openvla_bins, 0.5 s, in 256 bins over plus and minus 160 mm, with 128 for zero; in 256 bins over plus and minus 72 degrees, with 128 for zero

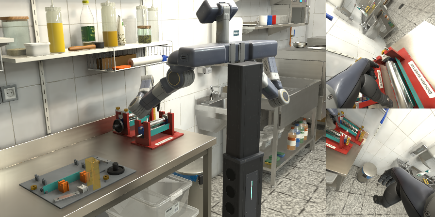R 524 -165 2127, 3 97 26, -56 -20 80, 39, tips 15 20 125, 21 74 125, 4 75 126, -12 74 122, -28 76 109. L -59 19 2155, -17 95 28, -48 17 -86, 71, tips 15 12 123, 15 -106 124, 6 -43 76, -11 -40 68, -21 -38 62. Base. Camera 768, -3 -97 -26

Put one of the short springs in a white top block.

128 128 128 128 128 128 105 128 128 128 128 128 128 128 128 128 128 128 128 128 128 128 100 108 93 128 122 126 121 128 113 129 128 141 129 128 128 128 129 128 127 127 127 126 128 128 128
